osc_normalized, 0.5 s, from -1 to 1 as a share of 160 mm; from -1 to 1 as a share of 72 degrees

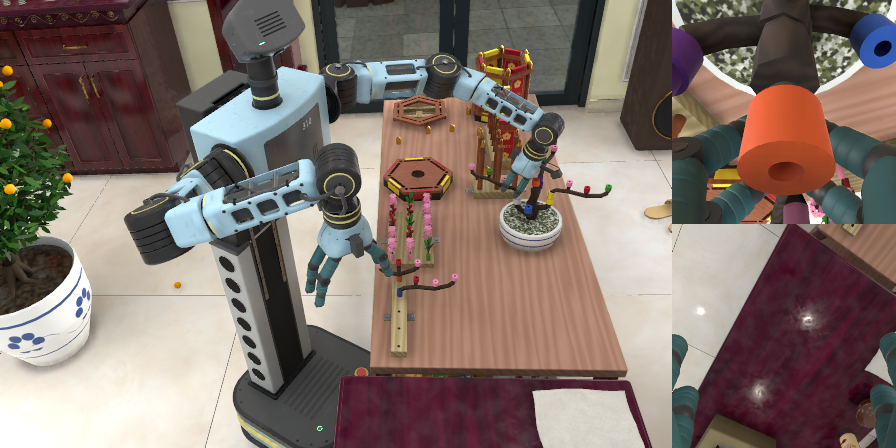R 455 -286 466, 0 0 -100, 47 88 0, 112, tips 19 -66 131, 19 66 131, -19 66 131, -19 -66 131. L 461 478 146, -33 -3 -94, 7 -100 1, 9, tips 18 12 130, 19 -13 131, -19 -8 130, -19 13 130. Base. Camera 907 -857 1197, -49 59 -64, 82 57 -9

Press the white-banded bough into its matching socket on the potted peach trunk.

[-0.002, 0.000, 0.001, 0.000, 0.000, 0.000, -1.00, 0.000, 0.000, 0.000, 0.000, 0.000, 0.000, 0.000, 0.000, 0.000, 0.000, 0.000, 0.000, -0.002, 0.000, 0.001, 0.000, 0.000, 0.000, 0.07, 0.000, 0.184, 0.022, 0.000, -0.184, 0.025, 0.000, -0.217, 0.025, 0.000, 0.193, 0.028, 0.000, 0.000, 0.000]
